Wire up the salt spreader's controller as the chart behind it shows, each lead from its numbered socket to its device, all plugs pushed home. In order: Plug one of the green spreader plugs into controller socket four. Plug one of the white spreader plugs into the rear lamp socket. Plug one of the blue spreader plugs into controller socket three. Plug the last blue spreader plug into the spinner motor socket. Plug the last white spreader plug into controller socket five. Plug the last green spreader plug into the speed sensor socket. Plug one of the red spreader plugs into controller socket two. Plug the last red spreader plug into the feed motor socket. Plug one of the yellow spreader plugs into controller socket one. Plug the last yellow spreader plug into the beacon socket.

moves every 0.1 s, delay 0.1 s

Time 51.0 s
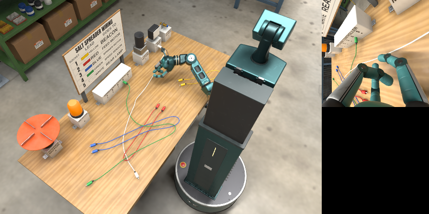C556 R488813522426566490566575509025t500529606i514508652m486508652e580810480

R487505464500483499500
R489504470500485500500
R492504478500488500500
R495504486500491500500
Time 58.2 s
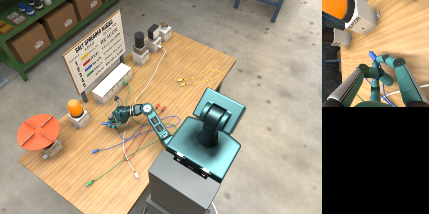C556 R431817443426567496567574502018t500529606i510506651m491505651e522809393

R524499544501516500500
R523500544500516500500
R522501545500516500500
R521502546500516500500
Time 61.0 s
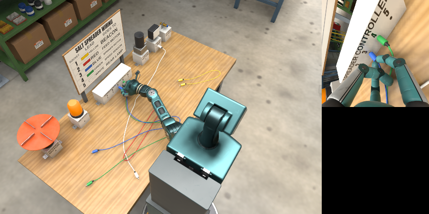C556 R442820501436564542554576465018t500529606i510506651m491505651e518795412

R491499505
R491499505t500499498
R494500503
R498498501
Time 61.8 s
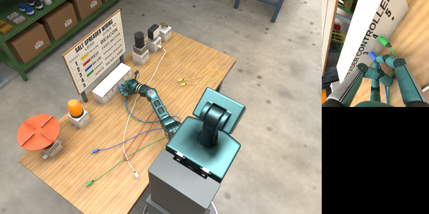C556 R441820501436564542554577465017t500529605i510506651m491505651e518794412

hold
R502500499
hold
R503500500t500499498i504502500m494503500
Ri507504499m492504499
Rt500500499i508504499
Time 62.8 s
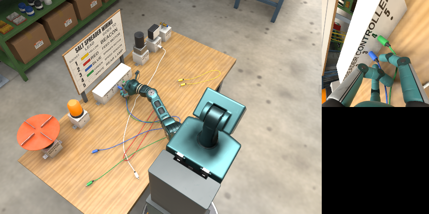C556 R442820501436564542554577465029t500529605i516510651m483510651e518795412

hold
Ri499499500
hold
hold
hold
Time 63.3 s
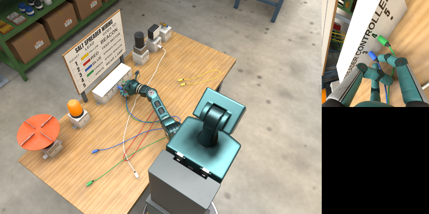C556 R442820501436564542554577465025t500529607i514508652m486508652e518795412

R501494499
R503488498
R507482496
R511479492
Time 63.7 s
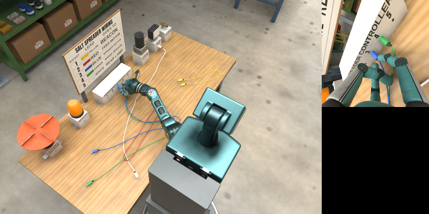C556 R443817501436564542554577465024t500529606i514508652m486508652e519796411

R511484486500499500500
R508490480500497500500
R503494469499492500500
R499495459499488500500
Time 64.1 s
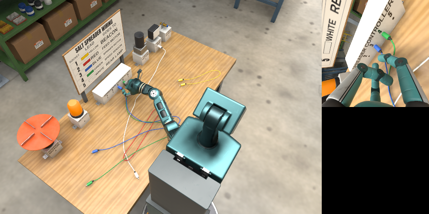C556 R447811493435564540555577467024t500529607i514508652m486508652e522800407

R496496453500486499500
R494497450500484499500
R492499449499484499500
R491499449499484499500
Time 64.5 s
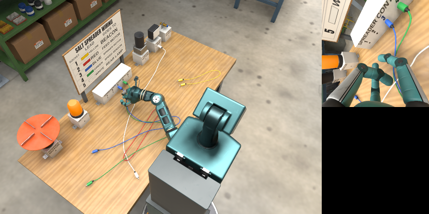C556 R445809473429565526562576479024t500529606i514508652m486508652e525806399

R490500449499484500500
R490500449499484500500
R490500449500484499500
R489500450500484499500
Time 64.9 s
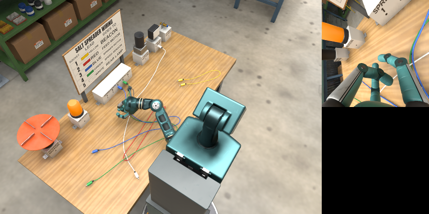C556 R440809450426566509566575493024t500529607i514508652m486508652e526810392

R488502450499484499500
R488503451499484499500
R487504451500484499500
R486504452500484500500
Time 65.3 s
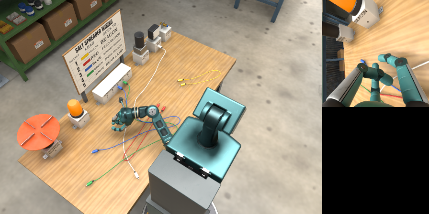C556 R435810428427568491567574508024t500529606i514508652m486508652e525812387

R486505455499484500500
R486507460499485499500
R486509471500488499500
R488509482500492500500
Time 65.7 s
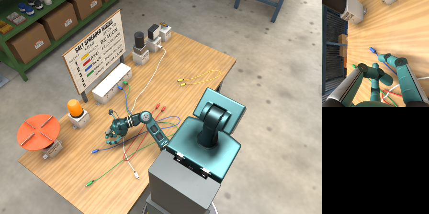C556 R429813409431568475564573523024t500529607i514508652m486508652e522812383

R493505491
R498501497500499500500
hold
hold
R493505498
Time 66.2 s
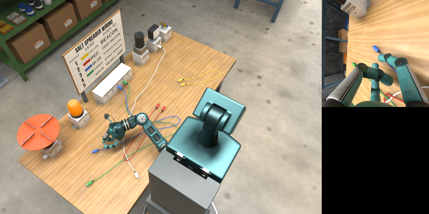C556 R426815406433568472563573526024t500529607i514508652m486508652e520812383

R485511495500499500500
R481518494
R482522494500499501500
R487521495
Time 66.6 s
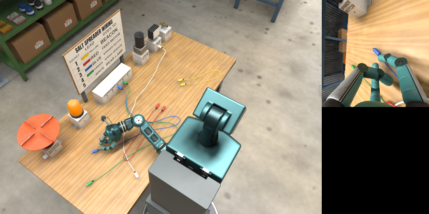C556 R420821404433568471563573527024t500529606i514508652m486508652e517811383

R493516498
R497512499
R499509499
hold
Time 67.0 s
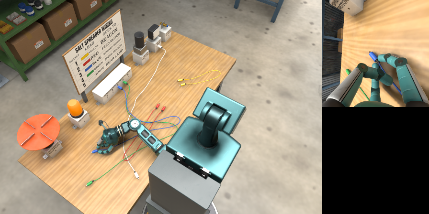C556 R417827403432568471562574527024t500529607i514508652m487508652e517811382

R501504500i501500501m499501501
Ri501501502m498501502
Ri502501503m497502503
Ri492495499m508496499
R500504500t500500499i484491490m515491491
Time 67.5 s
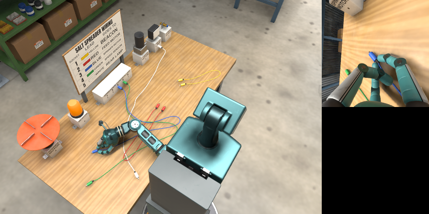C556 R417827403432567471562574527022t500529607i512507653m487507653e517811382

Ri486492491
Ri489495492m510495493
Ri490495494m509496495
Rt500500501i490495494m509496495
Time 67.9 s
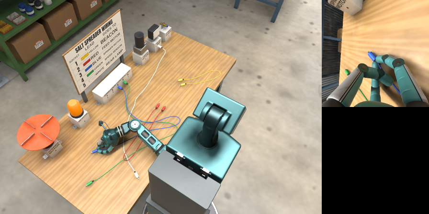C556 R417828403432568471562574527017t500529606i509505651m491505651e517811382

Ri490495494m509496495
hold
hold
hold
R500496500
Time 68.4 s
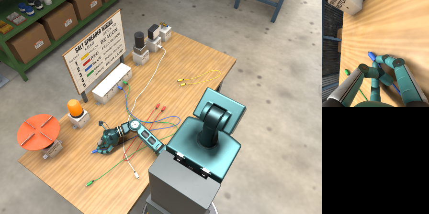C556 R417828403432568471562574527017t500529607i509505651m491505651e517811382

R500490500
R499484498501501503500
R497483496502502506500
R494486494501506509500
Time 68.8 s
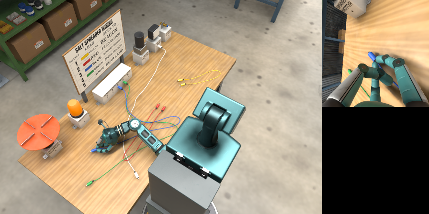C556 R416822402429565473560576527017t500529607i509505651m491505651e517812381

R491489492500509511500
R489492489499512511500
R487494488498514511500
R485495487497514511500
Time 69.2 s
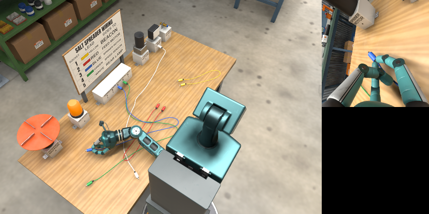C556 R412818399418555483552583519017t500529607i509505651m491505651e521814376

R483496486496515509500
R481498485495516507500
R480498485495516506500
R480499486495517503500
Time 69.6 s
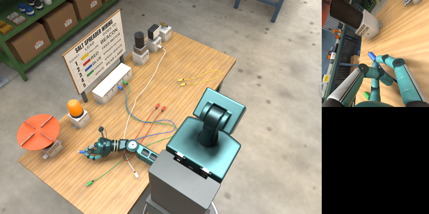C556 R404816393410544500544590503017t500529607i509505651m491505651e523816368

R478499486495518501500
R477499487495517499500
R478501488495517496500
R479502490496516494500
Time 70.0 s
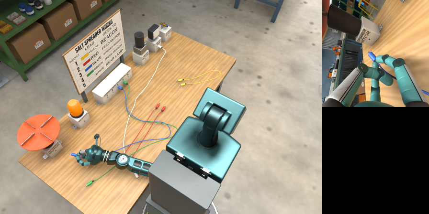C556 R394816388412544519541590485017t500529607i509505651m491505651e518815363

R478503491496516492500
R478502495496515491500
R479502497496514490500
R481503500497512489500
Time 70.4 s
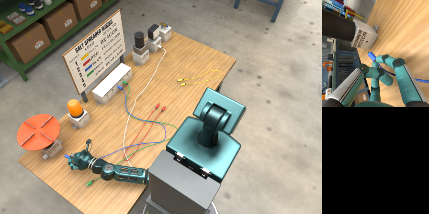C556 R384818386426557536548582468017t500529607i509505651m491505651e501807358

R483502501498510489500
R486502503499507490500
R489502504499505493500
R494502504
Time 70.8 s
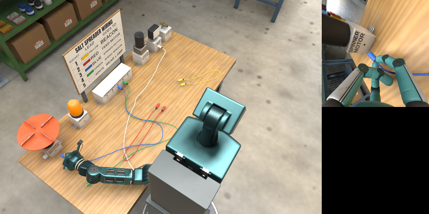C556 R379820387439567542554574461017t500529607i509505651m491505651e491800357

R498500502500501499500
hold
hold
R494501504
